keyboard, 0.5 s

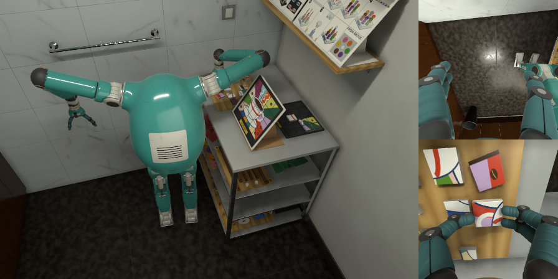R 70 1206 1635, 0 100 0, -96 0 -28, 41, tips 0 -30 129, 12 28 131, -12 28 131. L -763 1298 1356, 0 100 0, 99 0 15, 126, tips 0 75 145, 12 -74 147, -12 -74 147. Base. Camera 2109, 1 72 69, 100 -1 0

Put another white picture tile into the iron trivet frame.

R> d123 r7 e18 x15 thumb 0 3 -2 index 0 -3 -1 middle 0 -2 -1
